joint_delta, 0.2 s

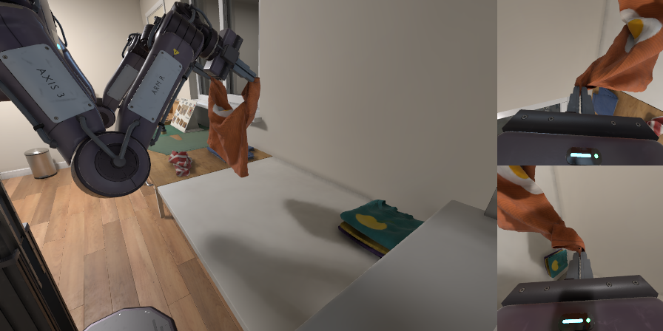R joints 18 20 -18 130 -27 -84 -37, 556 -140 1293, 85 0 -52, 52 -1 85, 2. L joints 18 15 -10 129 -50 -85 -23, 556 149 1294, 86 0 -52, -52 0 -86, 3. Torso joints 939. Base. Camera 180 -699 1305, 51 77 -39, 83 -55 -1

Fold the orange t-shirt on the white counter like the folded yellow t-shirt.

R508480521494494502480498 L520495498491501502495497
